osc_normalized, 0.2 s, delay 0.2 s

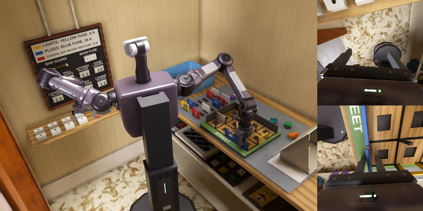R -68 -530 64, 0 0 -100, 28 -96 0, 29. L 443 350 151, 0 0 -100, 0 -100 0, 110. Base. Camera -1098 226 1189, 80 -20 -56, -30 -95 -8

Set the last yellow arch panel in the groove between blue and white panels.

[0.082, 0.025, 0.121, 0.000, 0.000, 0.000, 0.47, -0.001, -0.002, 0.001, 0.000, 0.000, 0.000, -1.00, 0.000, 0.000, 0.000]
